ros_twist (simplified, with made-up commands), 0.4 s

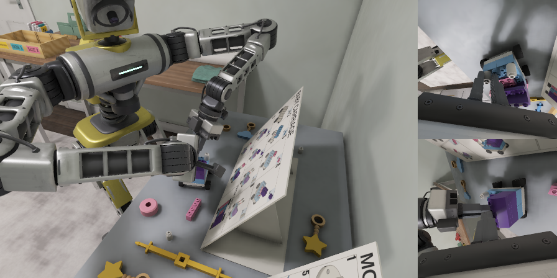R 352 12 115, -43 63 -65, 37 -53 -76, 0. L 296 59 71, -8 -45 -89, 98 -17 0, 14. Base. Camera 744 -332 574, -55 57 -61, 72 70 0

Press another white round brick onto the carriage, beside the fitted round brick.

right_twist: {linear: {x: 0.000, y: 0.000, z: 0.000}, angular: {x: 0.00, y: 0.00, z: 0.00}}
right_gripper: {position: 0.000}
left_twist: {linear: {x: -0.002, y: -0.002, z: 0.007}, angular: {x: 0.01, y: -0.01, z: 0.00}}
left_gripper: {position: 0.024}
cmd_vel: {linear: {x: 0.000, y: 0.000}, angular: {z: 0.000}}
